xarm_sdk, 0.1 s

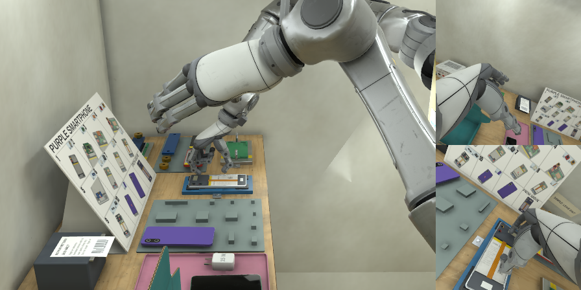R 610 -364 47, -7 5 -100, 100 -5 -8, 36, tips 13 15 127, 16 87 128, 7 47 80, -11 44 71. L 612 264 442, 33 -71 -62, -89 -45 5, 104, tips 9 10 133, 25 -112 135, 7 -113 135, -11 -113 131. Base. Camera 580 985 653, 1 -93 -36, -100 1 -4
right.set_servo_cartesian([609.8, -363.9, 47.1, -175.6, -2.7, 86.9])
right.set_gripper_position(295)
right.move_thumb(13.4, 14.8, 126.8)
right.move_index(16.2, 86.9, 128.0)
right.move_middle(6.6, 47.0, 80.3)
right.move_ring(-10.9, 43.6, 71.4)
left.set_servo_cartesian([611.7, 263.8, 441.7, 175.5, -51.3, -59.6])
left.set_gripper_position(850)
left.move_thumb(8.8, 9.9, 133.1)
left.move_index(24.9, -112.5, 134.8)
left.move_middle(6.5, -112.5, 135.3)
left.move_ring(-11.4, -113.3, 131.3)
base.move(0.0, 0.0, 0.0)

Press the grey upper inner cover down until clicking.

right.set_servo_cartesian([609.7, -363.3, 39.8, -175.4, -3.2, 86.9])
right.set_gripper_position(291)
right.move_thumb(13.7, 14.6, 126.8)
right.move_index(16.3, 87.1, 127.5)
right.move_middle(6.6, 47.2, 79.9)
right.move_ring(-10.9, 43.2, 71.8)
left.set_servo_cartesian([611.8, 263.8, 441.7, 175.4, -51.4, -59.6])
